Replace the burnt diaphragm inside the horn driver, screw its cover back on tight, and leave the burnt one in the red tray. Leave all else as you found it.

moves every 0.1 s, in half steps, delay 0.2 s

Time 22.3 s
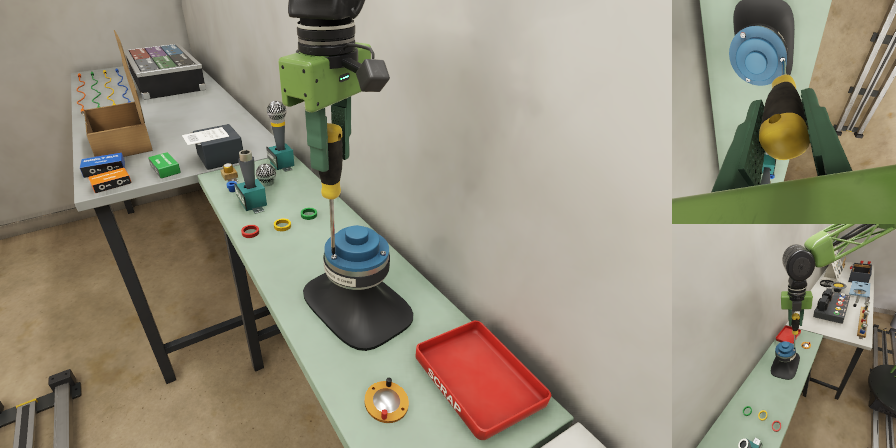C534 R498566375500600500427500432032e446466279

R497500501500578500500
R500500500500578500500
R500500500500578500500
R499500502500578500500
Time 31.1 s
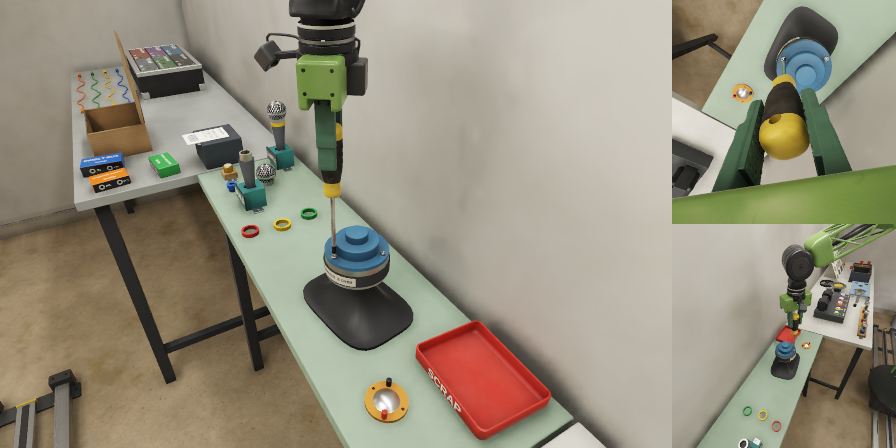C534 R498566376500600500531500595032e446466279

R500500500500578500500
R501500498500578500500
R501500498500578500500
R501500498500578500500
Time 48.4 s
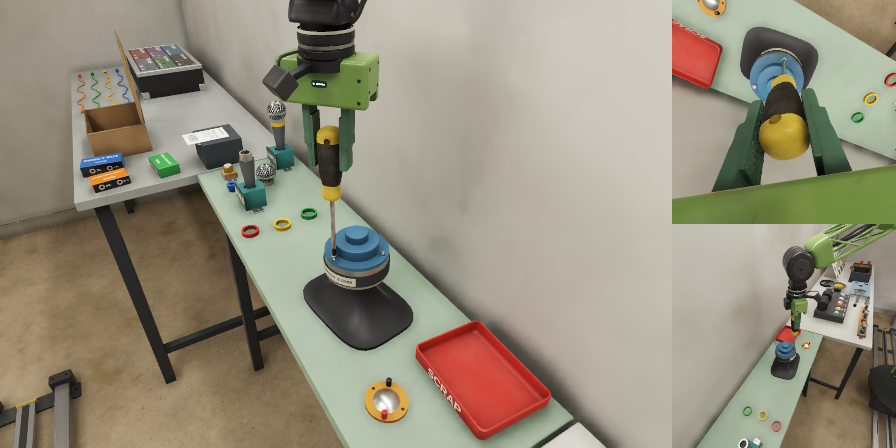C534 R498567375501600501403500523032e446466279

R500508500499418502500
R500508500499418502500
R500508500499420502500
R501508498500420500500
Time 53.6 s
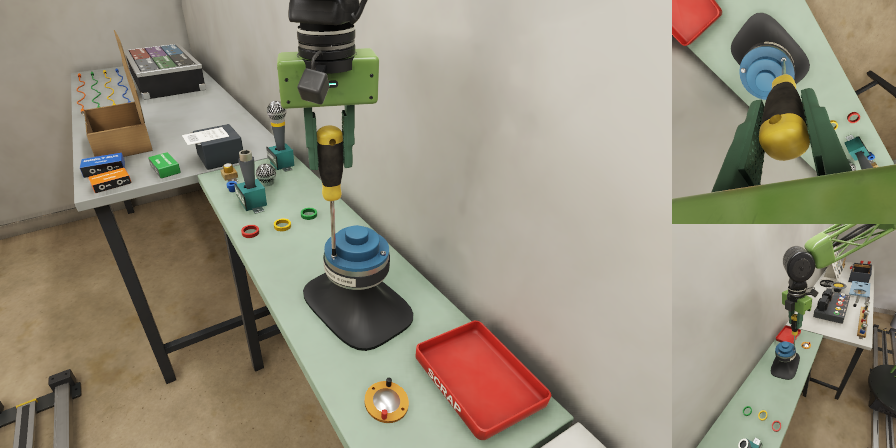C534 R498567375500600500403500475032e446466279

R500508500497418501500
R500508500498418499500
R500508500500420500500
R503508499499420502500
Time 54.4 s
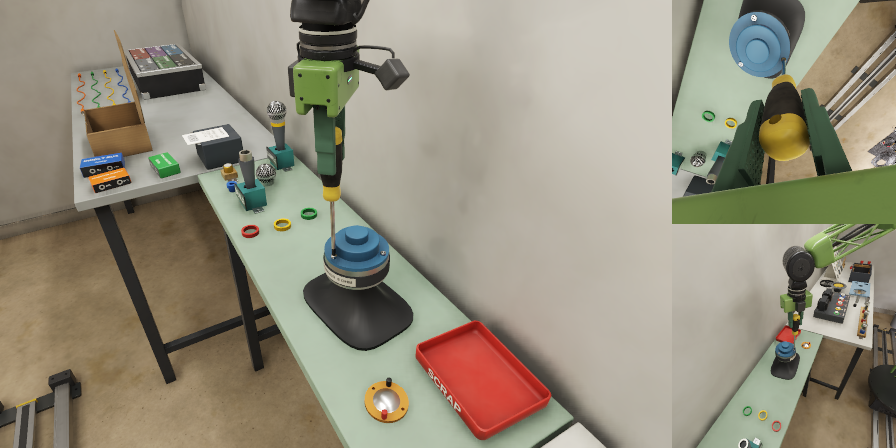C534 R498567375500600501487500401032e446466279

hold
hold
R500500500
R500490500
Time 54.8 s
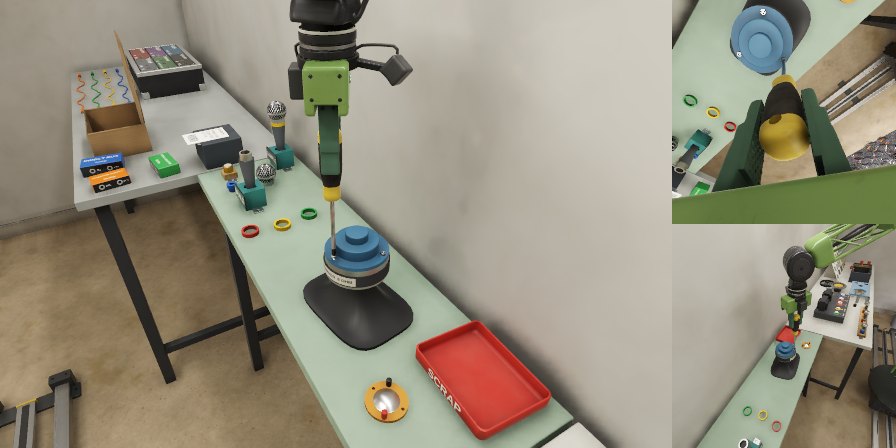C534 R498567375500600500495500400032e446466279

R500480500500498500500
R500476500500504500500
R501484498500534500500
R501494498500566500500
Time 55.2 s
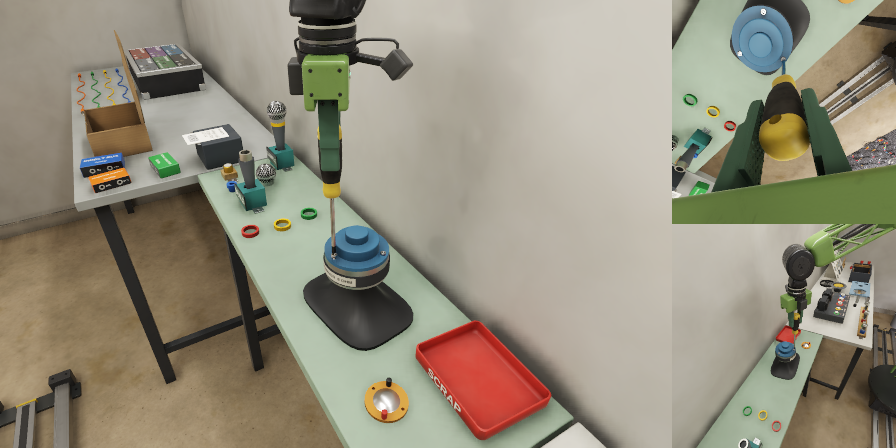C534 R498564375500600500495500400032e446466278

R504498498500580500500
R506498497500582500500
R509498496500582500500
R511496497500580500500
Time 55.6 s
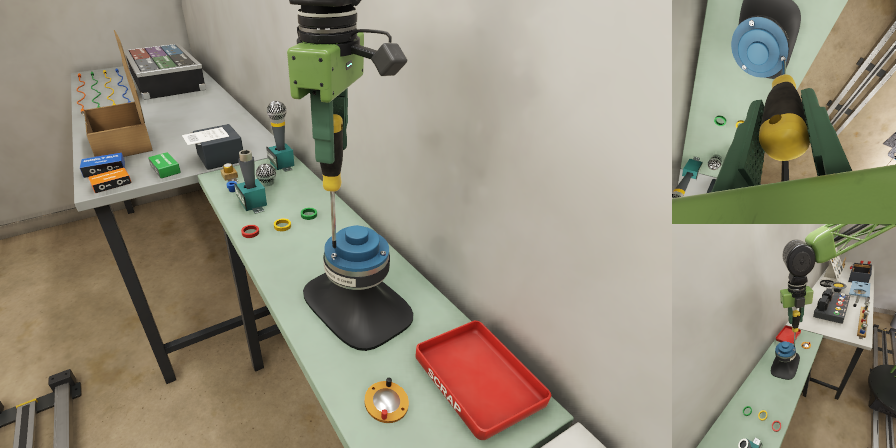C534 R499563375500600500449500414032e446465277

R513498498500580500500
R514498496500582500500
R514496496500582500500
R515496497500582500500
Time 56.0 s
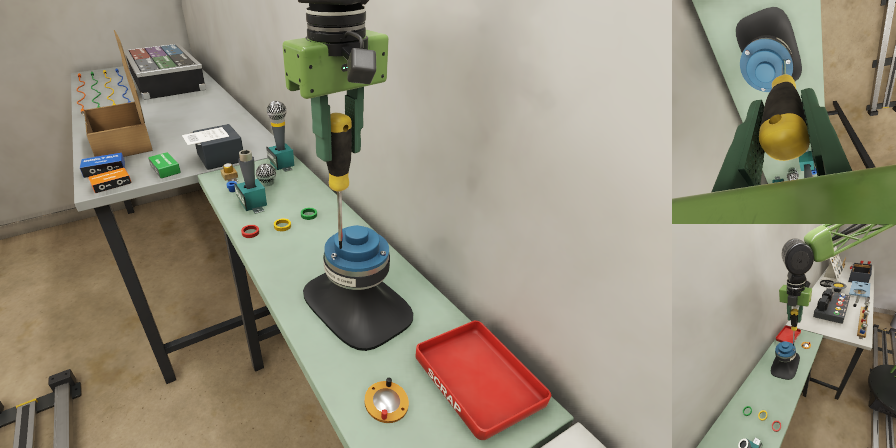C534 R501562374500600500408500460032e448466277

R518498497500582500500
R518498497500582500500
R519498499500582500500
R518498501500582500500
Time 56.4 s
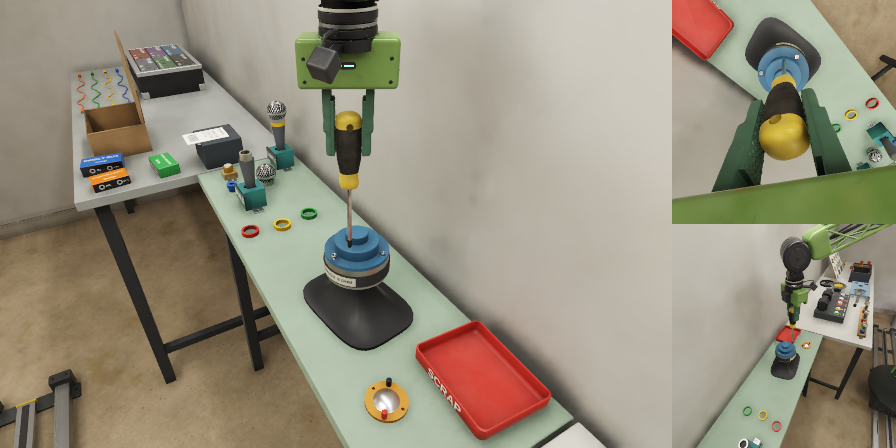C534 R505562373500600500402500522032e450466277

R519498504500582500500
R519498504500582500500
R519498504500582500500
R518498506500582500500
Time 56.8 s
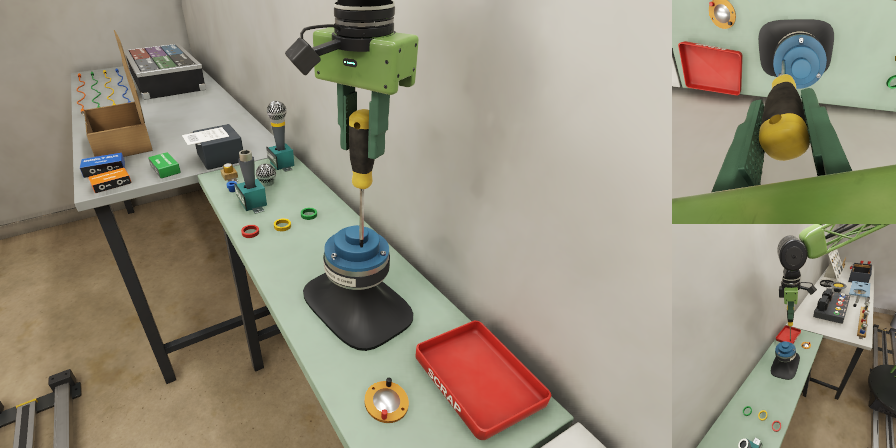C534 R509561374500600500434500576032e452468278

R517498507500582500500
R515500506500582500500
R515498506500582500500
R515498506500582500500
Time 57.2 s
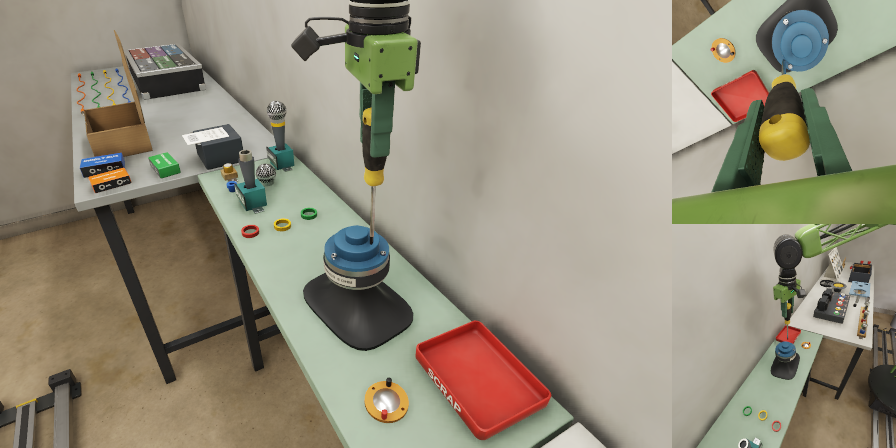C534 R513561375500600500492500600032e454470279

R513502505500580500500
R510500506500580500500
R509498505501582498500
R505500503500582500500
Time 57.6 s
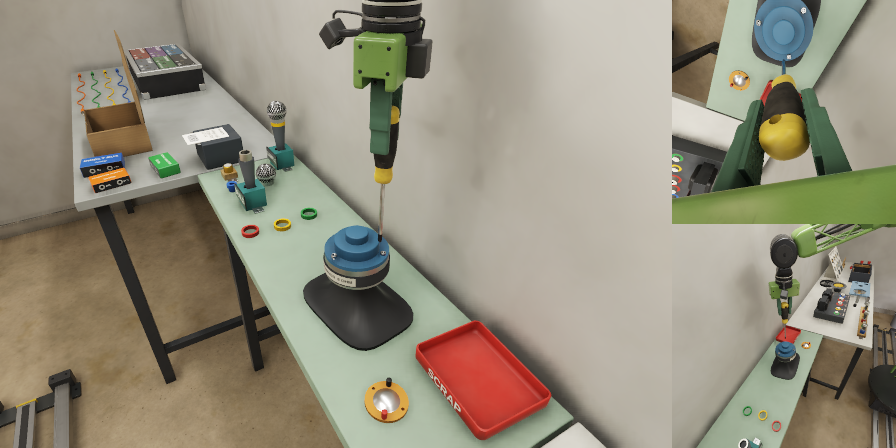C534 R516561376500600500551500586032e456473281

R502498501500580500500
R503500502500564500500
R502500501500532500500
hold
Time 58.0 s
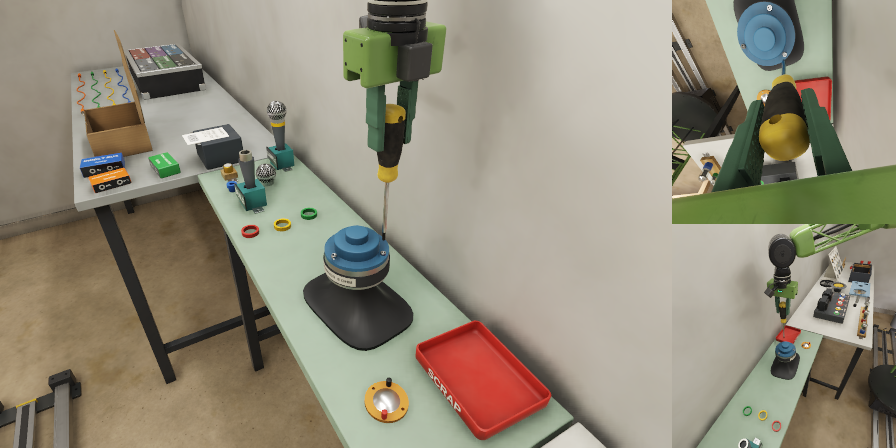C534 R517561377500600500591500541032e457473281

hold
hold
R499508502500504500500
R499516502500506500500
R498520503500508500500
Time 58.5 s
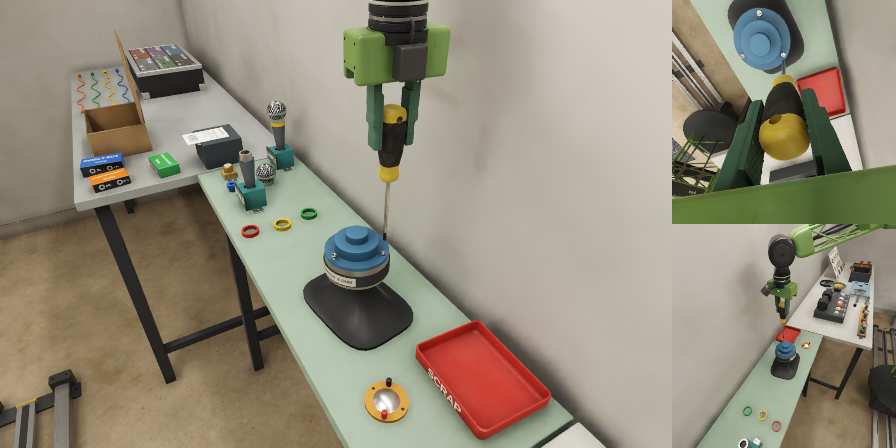C534 R517561377500600500594500533032e457474281

R496518502500508500500
R499516502
R500512500
R500506500
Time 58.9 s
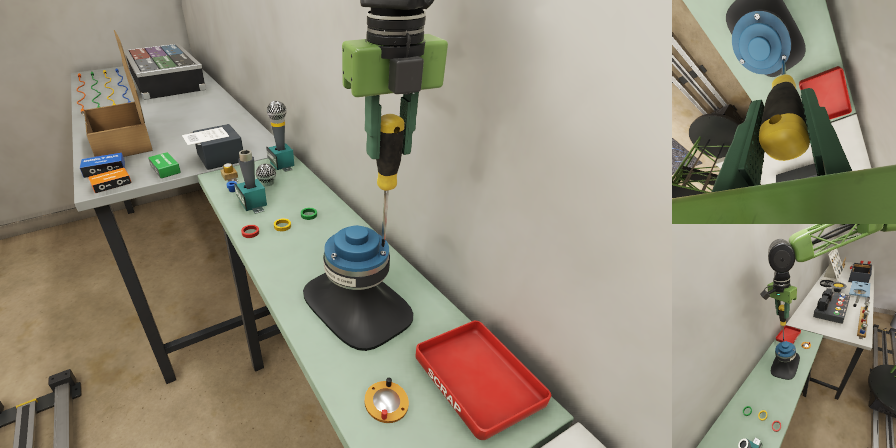C534 R516565378500600500596500528032e457474282

R500502500
hold
hold
R500506500
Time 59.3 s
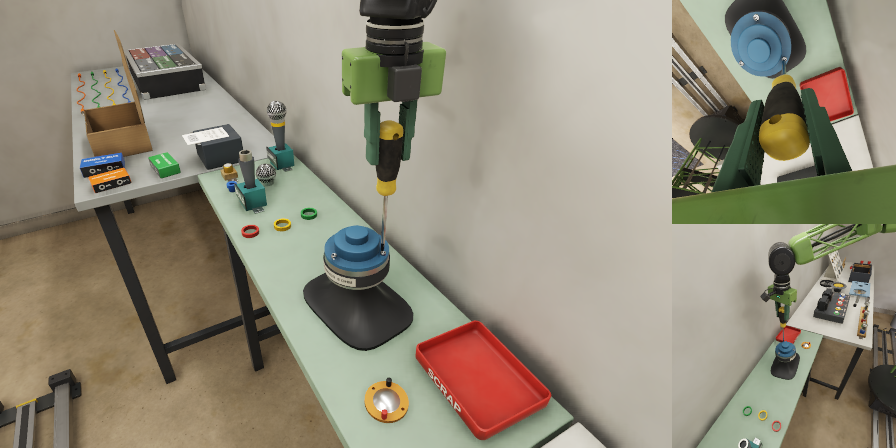C534 R517567378500600500596500528032e458475282

R500514500500496500500
R500512500500466500500
R500508500500436500500
R499508502497422501500
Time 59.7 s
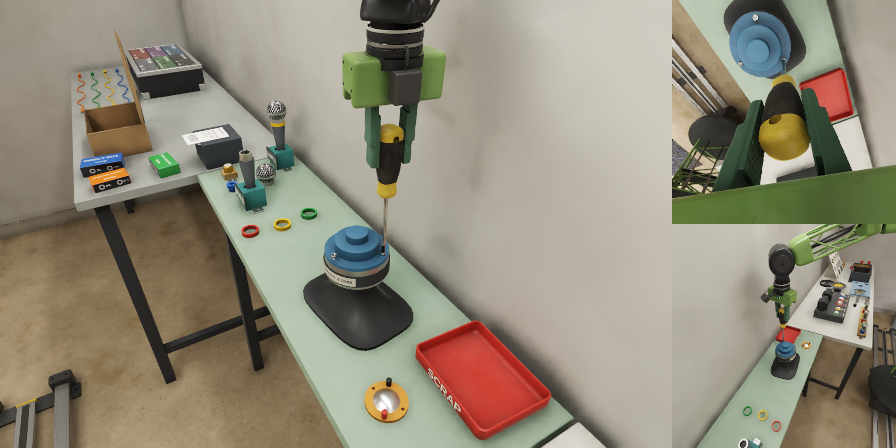C534 R517568378500600500595500532032e458475282

R499506502500420500500
R498506499500418500500
R498506499499418502500
R499506502499420502500
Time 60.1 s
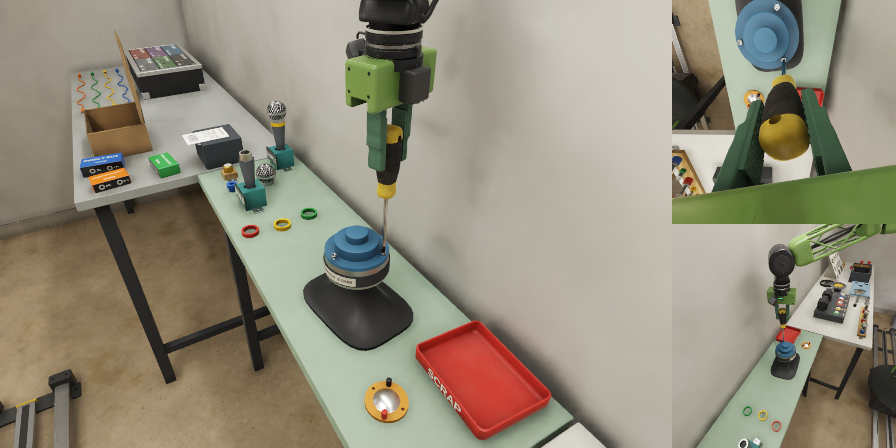C534 R516568378500600500561500579032e457475283

R500506500499420502500
R498506499500418500500
R498508499500418500500
R500508500499418502500
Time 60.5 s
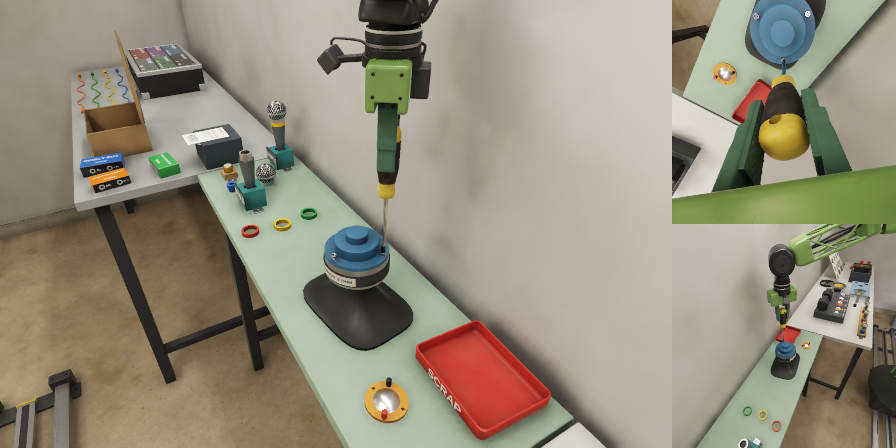C534 R516568378500600500504500600032e457475283

R500508500499420502500
R498508499499420502500
R498508499500418500500
R500508500499418502500
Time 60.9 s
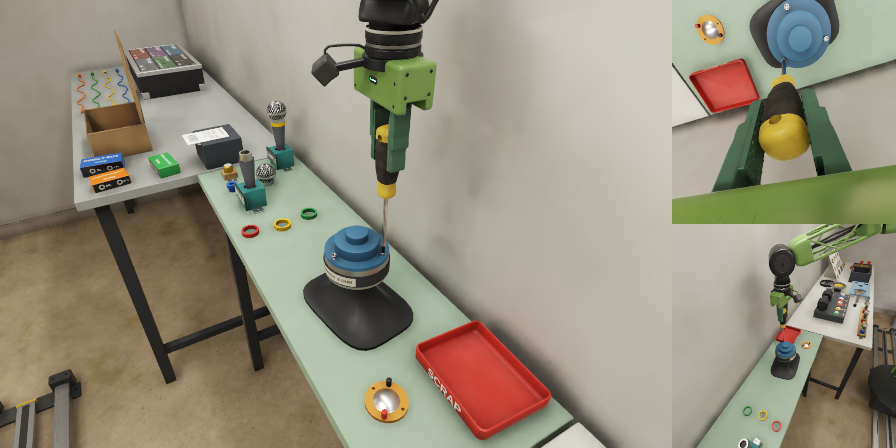C534 R516568377500600500446500584032e457475282

R500508500499418502500
R500508500499420502500
R498508499499420502500
R498508499499418502500
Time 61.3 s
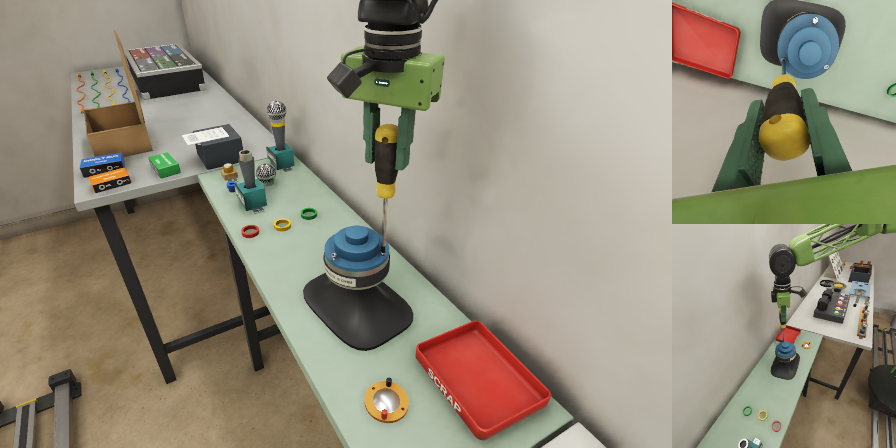C534 R516568377500600500407500537032e457475282

R498508499499418502500
R498508499499420502500
R500508500499420502500
R500508500499418502500
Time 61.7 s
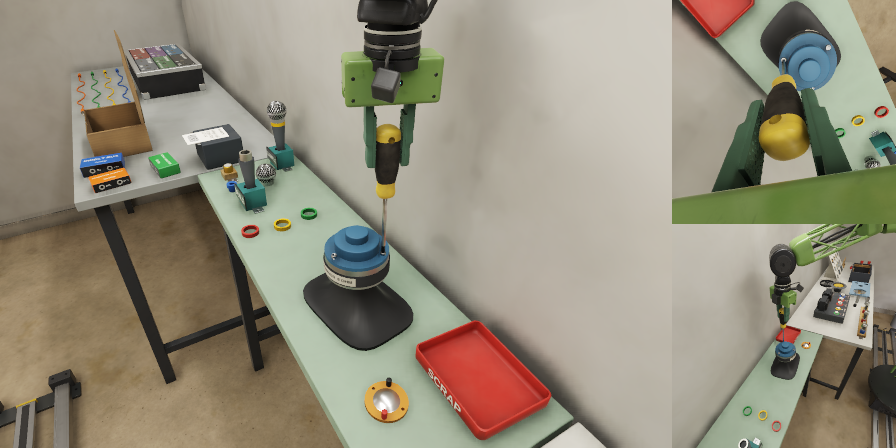C534 R516568377501600500403501477032e457474282

R500508500499418502500
R498508499499418502500
R500508500499418502500
R500508500499420502500
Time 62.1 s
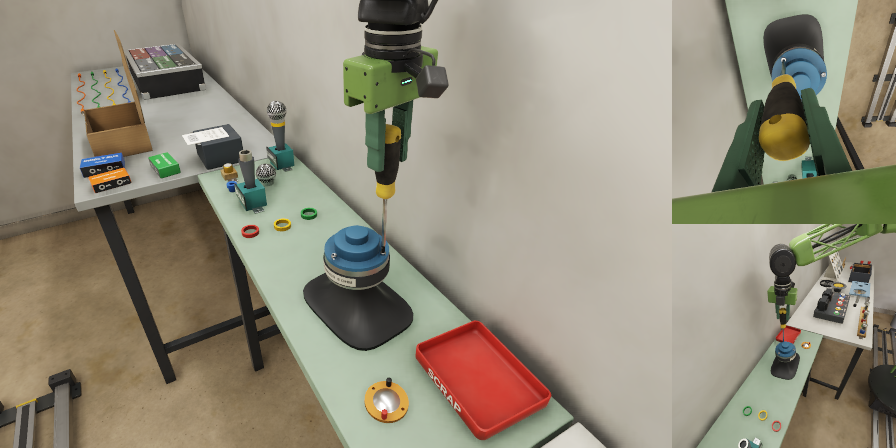C534 R516568377501600500434501425032e457474282

R500508500499420502500
R498508499499434502500
R498508499499466502500
hold
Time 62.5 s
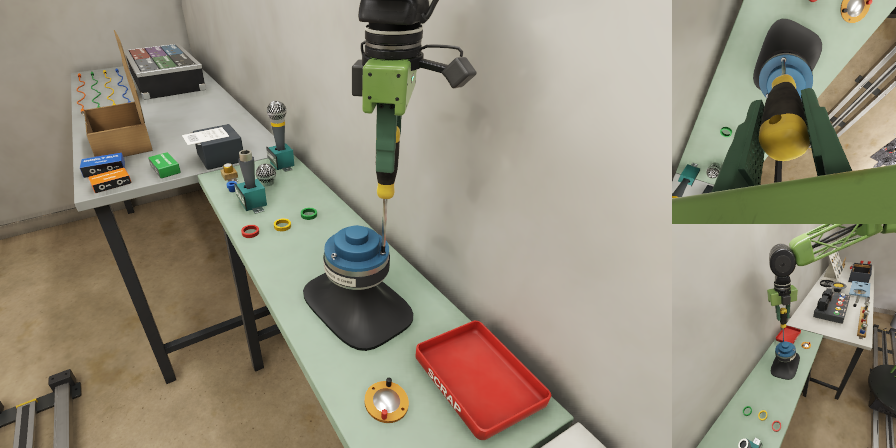C534 R517568377501600500488500401032e457474282

hold
R500498500
R501488498499506502500
R499488497499534502500
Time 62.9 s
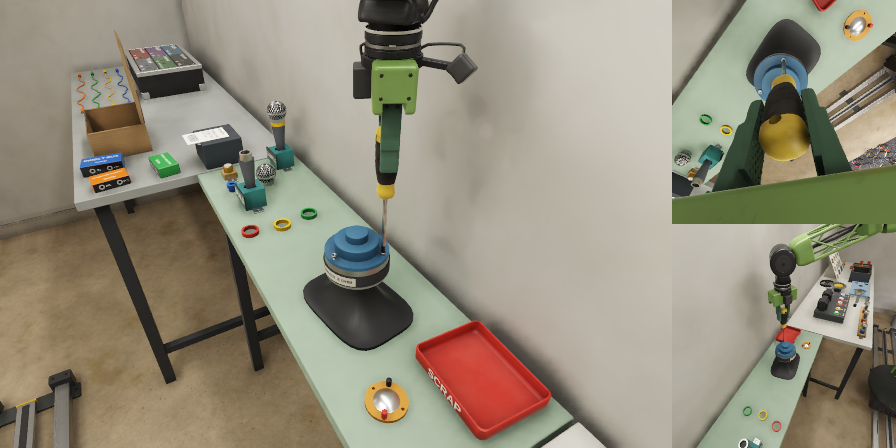C534 R517568377501600501497501400032e457474282

R498492499500562500500
R499500502500576500500
R500500500500578500500
R500500500500578500500
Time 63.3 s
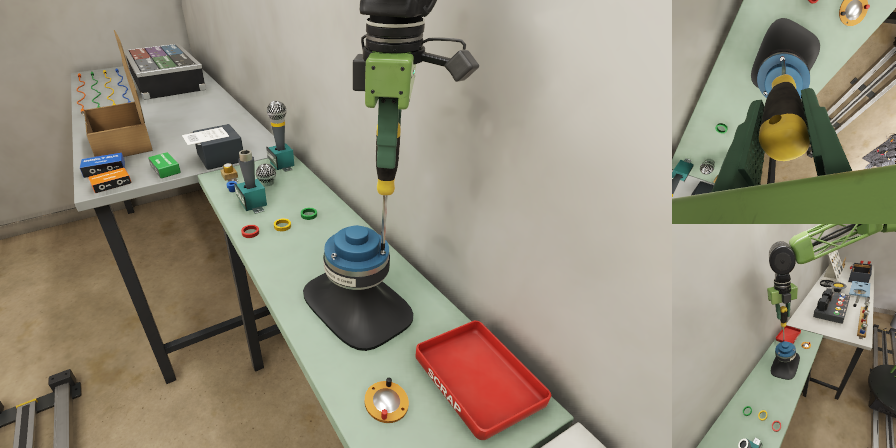C534 R516566377500600500465500406032e457474282

R500500500500578500500
R498498499500578500500
R500498500500578500500
R499500502500578500500
